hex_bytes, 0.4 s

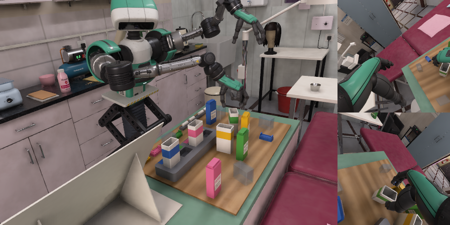R 232 405 951, 0 100 0, 99 0 -13, 53, tips 15 13 125, 24 81 126, 7 81 125, -10 40 66, -21 39 60. L 328 182 1115, 0 100 -1, -80 0 60, 96, tips 15 12 123, 21 -106 124, 4 -106 125, -13 -107 122, -28 -104 102. Base. Camera 546, -3 40 91, 100 9 0

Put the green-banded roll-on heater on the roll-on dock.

80B8118227FF7F07DA72E800800800800800800800800800800800800800800800800800800800800800000800800800800800800800800800800800800800800800800800800
